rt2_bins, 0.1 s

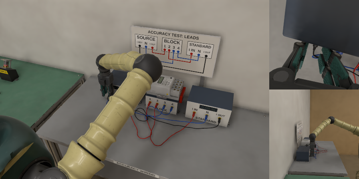R 790 48 82, 0 0 -100, 5 -100 0, 34. Base. Camera -143 -604 975, 71 35 -61, 42 -91 -4

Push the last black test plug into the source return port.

0 120 128 140 128 128 128 178 128 128 128
